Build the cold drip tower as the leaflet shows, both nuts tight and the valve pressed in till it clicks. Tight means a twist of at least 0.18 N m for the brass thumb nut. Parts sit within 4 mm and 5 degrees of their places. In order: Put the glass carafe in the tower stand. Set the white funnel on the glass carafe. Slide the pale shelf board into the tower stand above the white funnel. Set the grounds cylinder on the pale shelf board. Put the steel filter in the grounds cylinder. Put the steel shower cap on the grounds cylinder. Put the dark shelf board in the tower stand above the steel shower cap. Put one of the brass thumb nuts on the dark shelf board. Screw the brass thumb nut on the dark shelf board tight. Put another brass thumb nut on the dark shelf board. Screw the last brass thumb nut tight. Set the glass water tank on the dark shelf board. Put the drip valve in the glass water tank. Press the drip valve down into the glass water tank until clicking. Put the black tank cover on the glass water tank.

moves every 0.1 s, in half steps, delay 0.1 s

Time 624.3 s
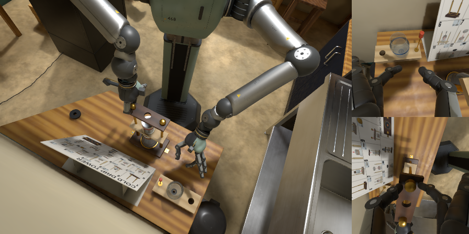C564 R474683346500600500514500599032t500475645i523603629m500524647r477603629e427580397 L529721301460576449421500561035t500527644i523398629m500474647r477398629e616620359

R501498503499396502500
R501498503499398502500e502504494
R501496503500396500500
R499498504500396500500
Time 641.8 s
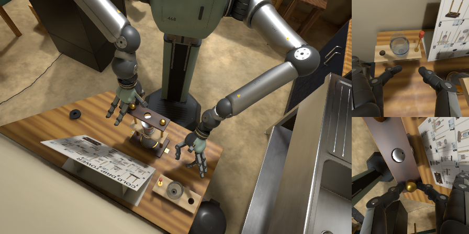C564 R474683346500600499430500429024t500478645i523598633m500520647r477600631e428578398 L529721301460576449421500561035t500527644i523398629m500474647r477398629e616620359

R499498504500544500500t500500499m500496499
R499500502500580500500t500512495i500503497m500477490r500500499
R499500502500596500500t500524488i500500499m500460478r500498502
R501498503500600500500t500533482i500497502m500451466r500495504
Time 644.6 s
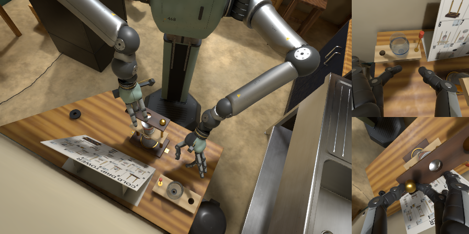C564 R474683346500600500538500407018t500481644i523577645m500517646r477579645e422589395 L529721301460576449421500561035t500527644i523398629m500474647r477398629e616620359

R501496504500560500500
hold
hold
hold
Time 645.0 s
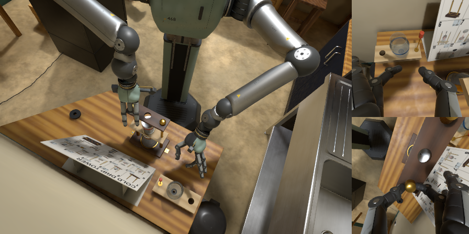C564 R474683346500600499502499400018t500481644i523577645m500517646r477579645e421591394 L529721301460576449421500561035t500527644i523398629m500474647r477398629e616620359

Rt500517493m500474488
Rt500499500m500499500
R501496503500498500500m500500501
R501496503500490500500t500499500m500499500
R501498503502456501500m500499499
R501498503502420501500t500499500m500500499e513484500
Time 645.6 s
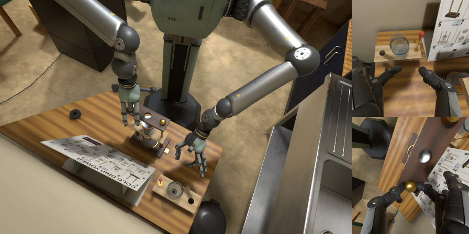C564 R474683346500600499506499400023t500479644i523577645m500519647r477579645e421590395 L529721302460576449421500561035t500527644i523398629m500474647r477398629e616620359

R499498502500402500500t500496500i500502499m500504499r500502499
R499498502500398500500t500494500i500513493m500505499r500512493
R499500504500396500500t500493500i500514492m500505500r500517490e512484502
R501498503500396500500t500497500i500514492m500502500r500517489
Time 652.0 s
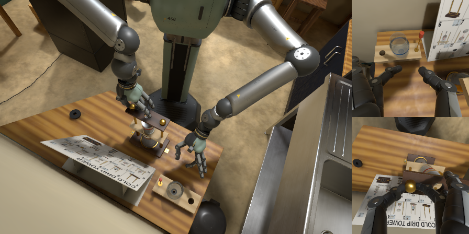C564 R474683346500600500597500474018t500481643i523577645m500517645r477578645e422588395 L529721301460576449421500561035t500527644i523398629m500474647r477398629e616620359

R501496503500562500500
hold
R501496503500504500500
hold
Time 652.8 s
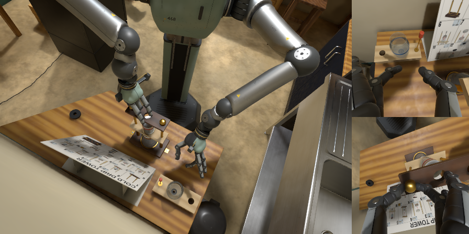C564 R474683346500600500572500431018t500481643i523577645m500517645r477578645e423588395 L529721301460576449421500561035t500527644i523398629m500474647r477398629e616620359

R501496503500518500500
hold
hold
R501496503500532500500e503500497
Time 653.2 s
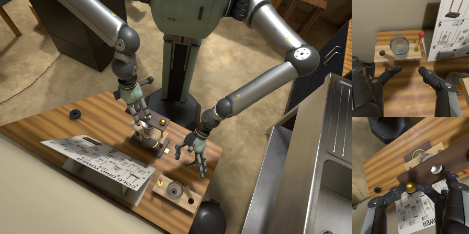C564 R474683346500600500558500419018t500481643i523577645m500517645r477578645e422589395 L528721301460576449421500561035t500527644i523398629m500474647r477398629e616620359

R501496503500558500500
R501496503500544500500
hold
hold
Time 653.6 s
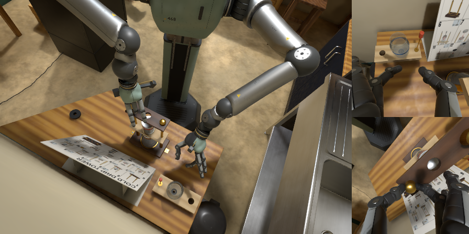C564 R474683346500600500535500406018t500482643i523577645m500517645r477578645e422589394 L529721302460576449421500561035t500527644i523398629m500474647r477398629e616620359

hold
Rt500524488m500465480
Rt500509497m500487495
R496494501500498500500t500499500m500499500
R496496501500490500500m500501500
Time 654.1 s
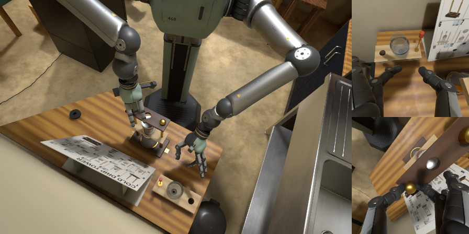C564 R474683346500600500534500406019t500481644i523577645m500518646r477578645e422589394 L529721302460576449421500561035t500527644i523398629m500474647r477398629e616620359

R497496501499458502500
R497496503499424502500t500500499e510484501
R499498504500406500500t500498499m500501499
R499498504500402500500t500494500i500508496m500505500r500508496
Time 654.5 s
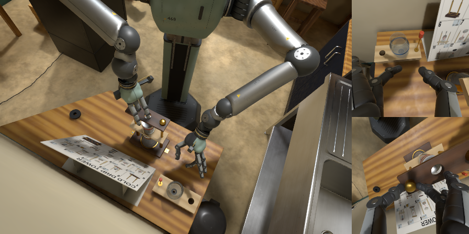C564 R474683346500600500561500421023t500479644i523577645m500520646r477578645e423588395 L529721301460576449421500561035t500527644i523398629m500474647r477398629e616620359

R499498502500402500500t500493501i500514492m500507500r500514492e514482503
R499496502499402502500t500495501i500514492r500514492
R501496503499402502500i500513491m500503501r500513491
R501498503500400500500i500511492r500512491
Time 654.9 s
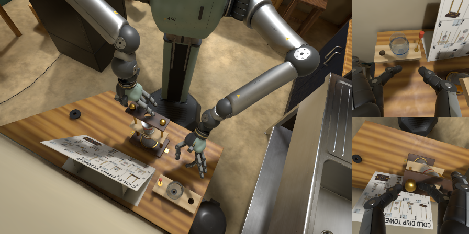C564 R474682346500600499600500492036t500473644i523590638m500526646r477591638e425584396 L529721302460576449421500561035t500527644i523398629m500474647r477398629e616620359

R499498502500402500500i500509493r500509493e514484503
R499498502500402500500r500506495
R501496504500400500500i500504497e505500498
R501496504500402500500i500503498
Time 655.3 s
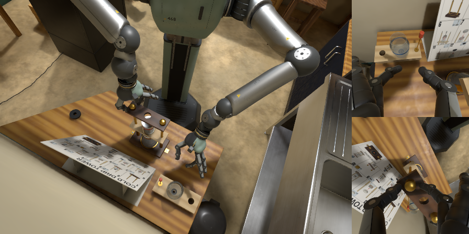C564 R474682346500600500579500562036t500473644i523600631m500526647r477601630e427580397 L529721302460576449421500561035t500527644i523398629m500474647r477398629e616620359

R499498502499402502500r500501499
R499498502499402502500e502504494
R501498503500400500500
R499498502500408500500
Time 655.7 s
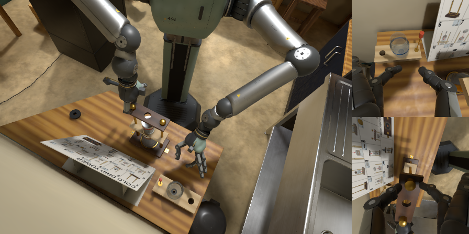C564 R474682346500600500516500599036t500473644i523603629m500526647r477602629e427580397 L529721302460576449421500561035t500527644i523398629m500474647r477398629e616620359

R499496502500442500500
R501498504
hold
hold
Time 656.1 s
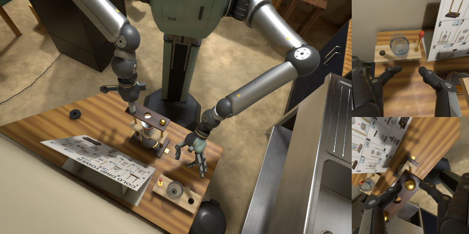C564 R474682346500600500481500598036t500473644i523603629m500526647r477602629e427579398 L529721302460576449421500561035t500527644i523398629m500474647r477398629e616620359

R499498502500500500500
hold
R501500503t500502501m500496500
R499502502500502500500t500506501m500492500
Rt500509501m500490500
R499500502500504500500t500511500
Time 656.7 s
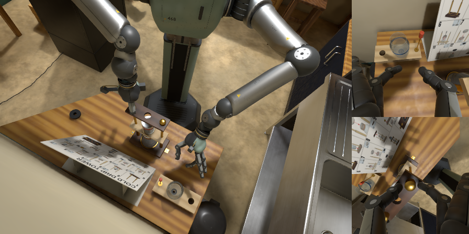C564 R474682346500600500481500598032t500474645i523603629m500523647r477602629e427579398 L529721302460576449421500561035t500527644i523398629m500474647r477398629e616620359

R499500502500520500500t500506500m500494500
R499498502500548500500t500506497m500489496r500500501
R499498502500550500500t500518491i500497502m500470485r500496504
R501498503498526499500t500530484i500494505m500456471r500494505
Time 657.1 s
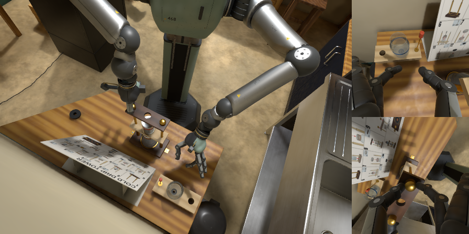C564 R474682346500600500504500600021t500480645i523603629m500519647r477603629e426581397 L529721301460576449421500561035t500527644i523398629m500474647r477398629e616620359

Rt500532483i500494505m500454468r500492506
R501496503t500532482i500494505m500453466r500493505
Ri500494505r500493505
R501494503500514500500i500493505r500493504
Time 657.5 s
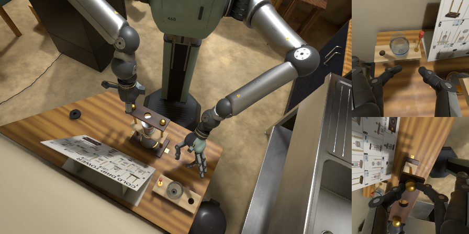C564 R474683346500600499510501599018t500482644i523596635m500518646r477594636e426582397 L529721301460576449421500561035t500527644i523398629m500474647r477398629e616620359

R501494503500538500500i500493505r500493504e506502496
R501496503500540500500t500531483i500496503r500493504
R503496503500522500500i500496502r500493504
R503496503
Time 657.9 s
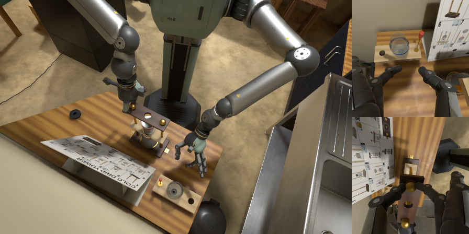C564 R473683346500600499530501595018t500482644i523589640m500518647r477586641e425582397 L528721302460576449421500561035t500527644i523398629m500474647r477398629e616620359

Ri500499500m500452466r500494503
Ri500496502r500495503
Rt500516493i500498501m500472487r500499501
R506496502500502500500t500500501i500501500m500499500r500503499
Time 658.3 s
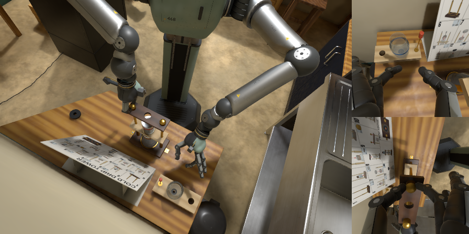C564 R473683346499600499532501595018t500482644i523585642m500517647r477579644e425582397 L528721301460576449421500561035t500527644i523398629m500474647r477398629e616620359

Rt500499500i500502499m500501500
hold
Rt500500499m500500499r500501499
Rt500500499
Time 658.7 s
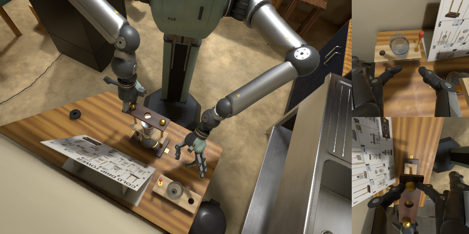C564 R473682346499600499532501595023t500480645i523586641m500520647r477582643e426582397 L529721302460576449421500561035t500527644i523398629m500474647r477398629e616620359

Rt500496499i500501499m500504499r500501499
Rt500492500i500508494m500507499r500511494
Rt500491501i500512492r500513492
Rt500495501i500512492m500503500r500513491
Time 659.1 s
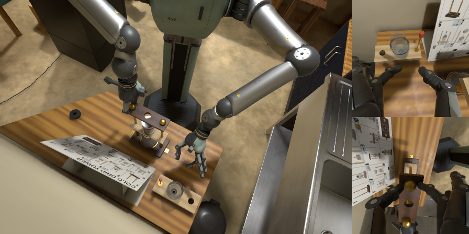C564 R474683346500600499532501595032t500475644i523590639m500525646r477589640e426582397 L529721302460576449421500561035t500527644i523398629m500474647r477398629e616620359

Rt500499501i500509493r500509493
Rr500510492
Ri500503497
Ri500504496r500504496
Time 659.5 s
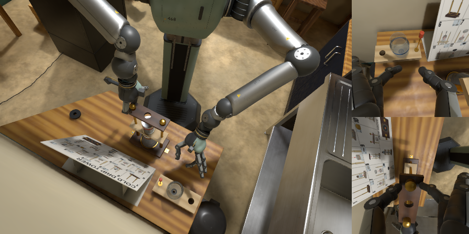C564 R474683346500600500532501595037t500472645i523599632m500527646r477600632e426582397 L529721302460576449421500561035t500527644i523398629m500474647r477398629e616620359

hold
R499500502r500501499
hold
hold
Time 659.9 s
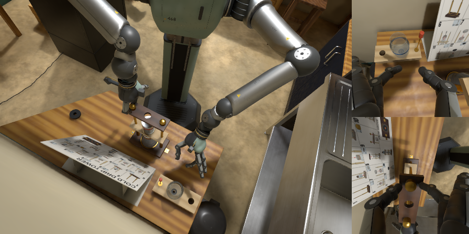C564 R474683346499600500532501595036t500473645i523599632m500526646r477602629e426582397 L529721302460576449421500561035t500527644i523398629m500474647r477398629e616620359

hold
Lt500503501i500501501m500497501r500501501
Lt500515504i500508506m500486503r500507506
Lt500528505i500517513m500472504r500518513
Lt500539501i500522514m500459500r500524515
Lt500536498i500522512r500522512
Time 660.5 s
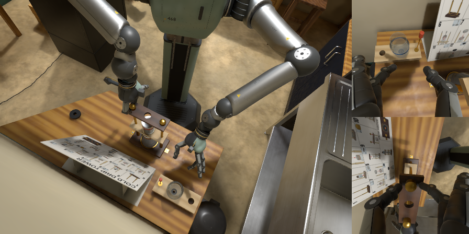C564 R474683346499600500532501595036t500473645i523599632m500526646r477603629e426582397 L529721302460576449421500561071t500544649i523407637m500455651r477408637e616620359

Lt500524496i500514506m500478495
Lt500514496i500507503m500490497
Lt500507497
hold
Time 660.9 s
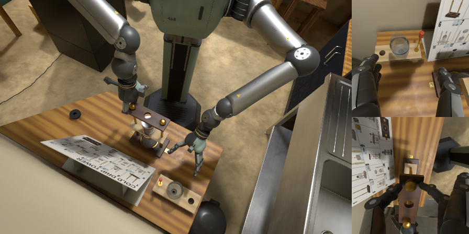C564 R474683346499600500532501595036t500473645i523599632m500526646r477603629e426582397 L529721302460576449421500561126t500572646i523425646m500427647r477425646e616620359

R501494504 L501500498t500499499i500504500m500504500r500504500
R503486510 L502506494497502503500t500494500i500507500m500508500r500508500
R504480512499496502500 L503514486494504506500t500491500i500510500m500510500r500510500
R502480511496490505500 L506520477491504507500t500490500i500510500m500510500r500510500
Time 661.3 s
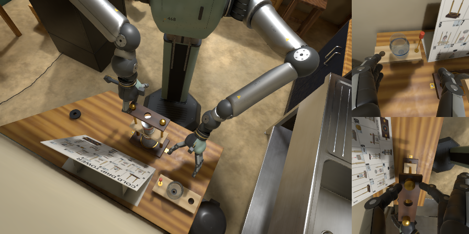C564 R474681347500600499532501595036t500473645i523599632m500526646r477603629e425582397 L529721301459576449422500562124t500572645i523430647m500431647r477430647e616621359

R499480510493484508500 L509528469488504511500t500491500i500510500m500511500r500510500
R493482508490478511500 L509536461483506513500t500492500i500510500m500509500r500505500
R485482507489474513500 L511538457483508513500t500494500i500503500m500504500r500505500
R477482505488472515500 L510534459485506514500t500494500i500503500m500503500r500504500
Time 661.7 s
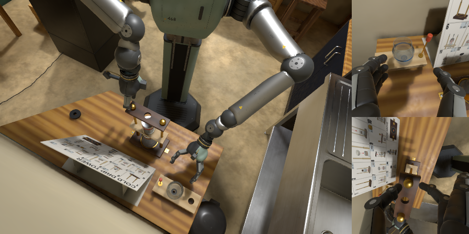C564 R473677348493599493518508598036t500473645i523599632m500526646r477603629e426578400 L530729292451566443424500565098t500560646i523444647m500444647r477442647e618629359

R472484503488470517500 L507530467485506512500t500501500i500501500r500503500
R467486503490470518500 L504524476486504510500t500489501i500509500m500510500r500509501
R465486503490472518500e506480515 L503514484491502507500t500501499i500501499m500501500r500501500
R467488503491472520500 L501508490494502504500t500498499
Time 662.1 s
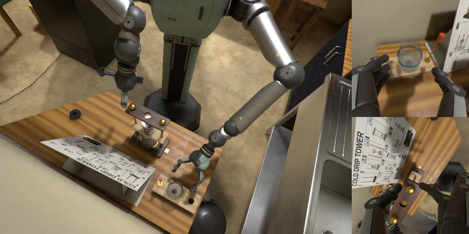C564 R466674348484597482495517598036t500473645i523599632m500526646r477603629e426574404 L531735285443556440427500568088t500555646i523448647m500449647r477448647e617639360

R467488503490472522500 L500504494i500497500
R465488503492472523500 Li500499500
R465486503493472521500
R466486501493474521500
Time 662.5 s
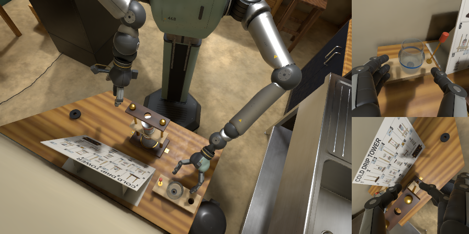C564 R459671348473592472470520593036t500473645i523599632m500526646r477603629e427570407 L531736284442554439428500569091t500555645i523446647m500447647r477446647e616642360

R463488502494476523500
R463488502495474526500
R466488501495474526500
R466488501495476526500
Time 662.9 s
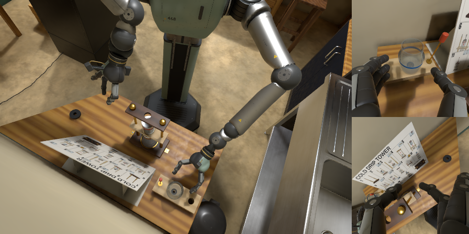C564 R451669348464585462449517584036t500473645i523599632m500526646r477603629e426567410 L531736284442554439428500569091t500555645i523446647m500447647r477446647e616642360

R466488501495476526500e509490505
R466488501497478527500e509492505
R470490502498480525500e506496500
R474492502499484521500
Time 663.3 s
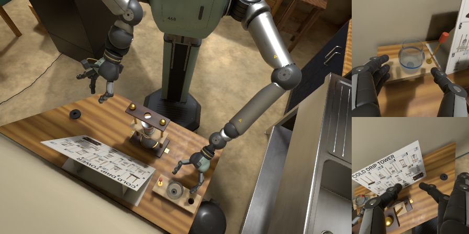C564 R443666347456576453433507574036t500473645i523599632m500526646r477603629e427565412 L531736284442554439428500569091t500555645i523446647m500447647r477446647e616642360

R478492501499488516500
R482494502499490515500
R486494504501492511500
R492496504500496506500
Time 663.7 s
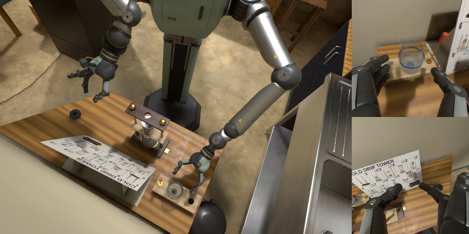C564 R438665347452571448426498567036t500473645i523599632m500526646r477603629e428565413 L531736283442554439428500569091t500555645i523446647m500447647r477446647e616642360

R497498503499498504500
hold
hold
R499498502
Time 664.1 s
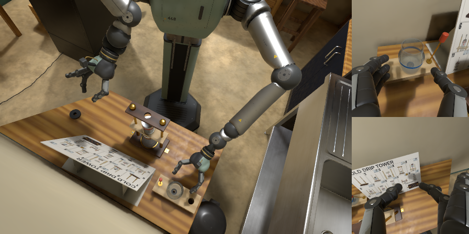C564 R438665347451569447425497566036t500473645i523599632m500526646r477603629e428565413 L531736284442554439428500569091t500555645i523446647m500447647r477446647e616642360

hold
hold
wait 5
L492500497
L486504493
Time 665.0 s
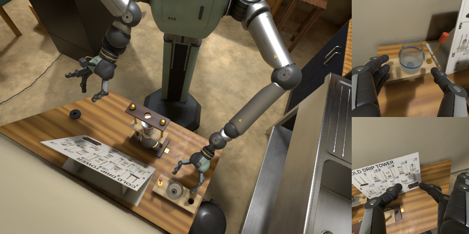C564 R437665347451569447425497566036t500473645i523599632m500526646r477603629e428565413 L531736284442554439428500569091t500555645i523446647m500447647r477446647e616642360

L479510486
L477514480
L474518478
L477518480
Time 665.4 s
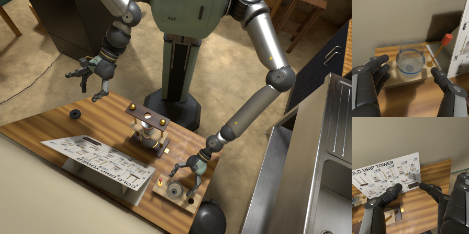C564 R437665347451569447425497566036t500473645i523599632m500526646r477603629e428565413 L527738280442554439428500569091t500555645i523446647m500447647r477446647e611645359

L481514483
L486512487
L490506492
L497502497
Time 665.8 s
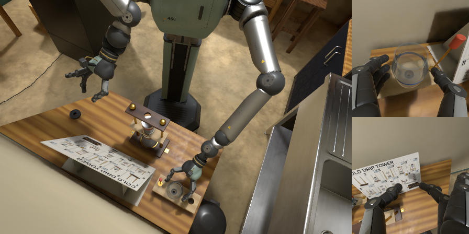C564 R437665347451569447425497566036t500473645i523599632m500526646r477603629e428565413 L522742276442554439428500569091t500555645i523446647m500447647r477446647e604649358

L498500499
hold
hold
hold
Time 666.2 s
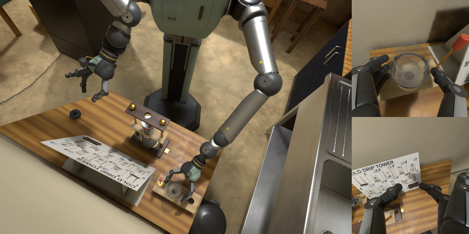C564 R437665347451569447425497566036t500473645i523599632m500526646r477603629e428565413 L522743275442554439428500569091t500555645i523446647m500447647r477446647e603650358

Lt500496500i500503500m500503500r500503500
L501498503498500499500t500492500i500507500m500506500r500507500
Lt500489500i500510500m500509500r500510500
Lt500490500i500511500m500511500r500511500
Li500505500m500504500r500505500
L499498502502500501500t500495500i500505500m500499500r500505500
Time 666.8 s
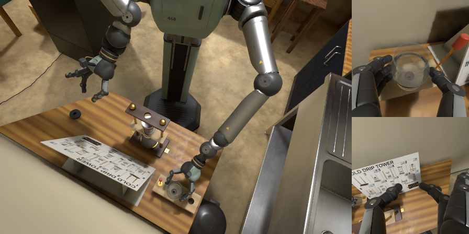C564 R437665347451569447425497566036t500473645i523599632m500526646r477603629e428565413 L522743275442554439428501569074t500546645i523455647m500455647r477455647e603650358

Lt500501500i500503500m500503500r500502500
Lt500492500i500507500m500508500r500506500
Lt500485498i500510499m500512499r500510499
Lm500509499r500509499
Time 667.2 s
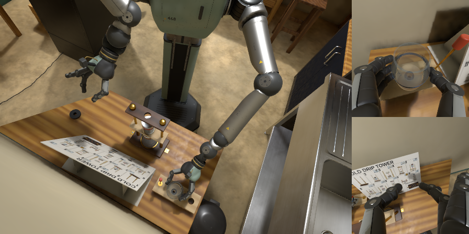C564 R437665347451569447425497566036t500473645i523599632m500526646r477603629e428565413 L522743275442555439428500569072t500546645i523457647m500456647r477458647e603650358

L501496503t500480497i500513499m500513499r500512499
L501486503t500480497i500513499m500513499r500512499
L501472503
L499454502
